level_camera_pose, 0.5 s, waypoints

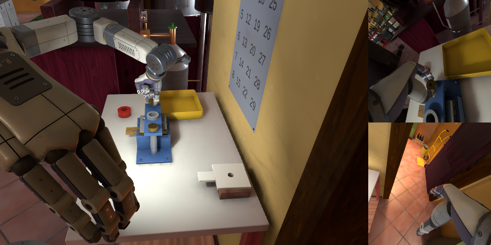R -102 200 177, 0 100 0, 92 0 -38, 96, tips 15 -12 123, 21 106 124, 4 106 125, -13 107 122, -28 104 102. L -103 470 840, 0 100 0, 55 0 -84, 22, tips 15 -28 124, 24 -65 125, 5 -65 125, -10 -43 56, -22 -42 51. Base. Camera 598, 2 56 83, 100 -3 0
R475550294500600500592500462096t500500500i500500500m500500500r500500500l500500500 L474617460500600500555500416022t500500500i500500500m500500500r500500500l500500500 B500500500

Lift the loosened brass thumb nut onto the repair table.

L474614460500600500563500422007t503474491i498513496m500514494r499500500
